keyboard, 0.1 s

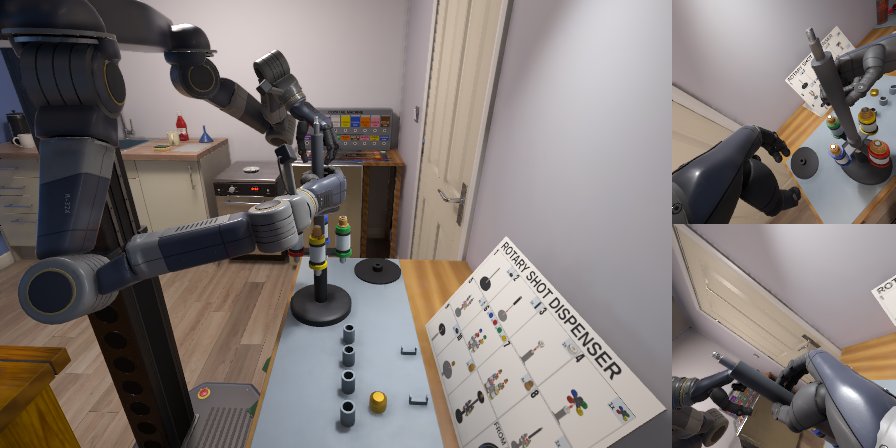R -38 200 696, -25 -2 97, 97 1 25, 20, tips 14 29 124, 23 64 126, 6 65 125, -10 43 56, -21 39 53. L -50 202 843, 0 100 0, -96 0 28, 44, tips 15 -17 124, 24 -76 125, 6 -76 125, -10 -40 66, -22 -39 59. Base. Camera 565, 0 42 91, 100 0 0

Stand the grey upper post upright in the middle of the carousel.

R> f3 x15
